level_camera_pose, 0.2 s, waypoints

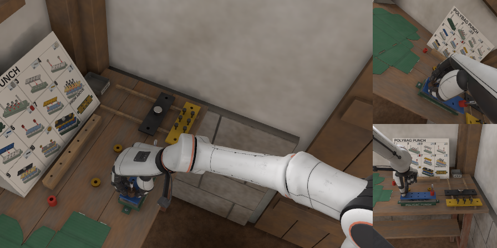R -42 919 473, -2 100 1, -93 -2 37, 15, tips 21 48 176, 33 85 178, 8 84 178, -14 58 81, -31 59 73. Base. Camera 997, 10 78 62, 99 -12 0
R489730368498600501407498537015t500500500i500500500m500500500r500500500l500500500 B500500500

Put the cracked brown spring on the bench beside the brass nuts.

R490730368498600501407498537001t500508498i499497499m500497499r500502499l501500500
